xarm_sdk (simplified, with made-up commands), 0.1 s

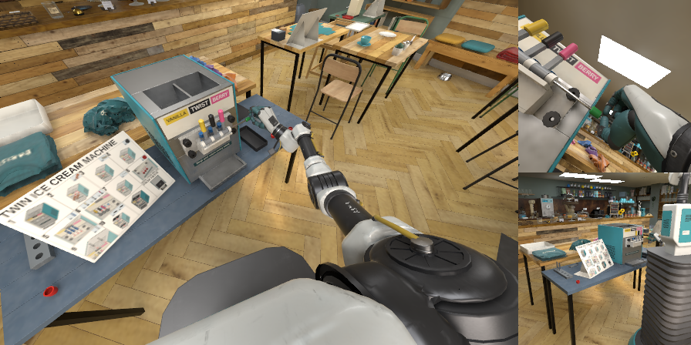R 714 -221 982, 83 50 -26, 19 19 96, 0, tips 17 37 106, 19 56 107, 7 43 74, -10 41 66, -21 39 59. Base. Head -20 52. Camera 78 -30 1450, 56 -21 -80, -34 -94 1
arm.set_servo_cartesian([713.8, -220.8, 981.9, 105.2, 3.8, 122.0])
arm.set_gripper_position(0)
arm.move_thumb(17.5, 37.5, 106.1)
arm.move_index(18.8, 56.0, 107.4)
arm.move_middle(6.6, 43.3, 74.1)
arm.move_ring(-10.1, 40.5, 65.7)
arm.move_little(-21.5, 38.9, 59.3)
base.move(0.0, 0.0, 0.0)
head.move(-20.0, 51.7)

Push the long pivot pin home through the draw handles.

arm.set_servo_cartesian([711.3, -215.1, 981.7, 105.2, 3.8, 122.0])
arm.move_thumb(17.4, 36.9, 105.9)
arm.move_index(18.7, 56.1, 107.4)
arm.move_middle(6.6, 43.3, 74.2)
arm.move_ring(-10.1, 40.7, 65.6)
arm.move_little(-20.7, 39.0, 58.9)
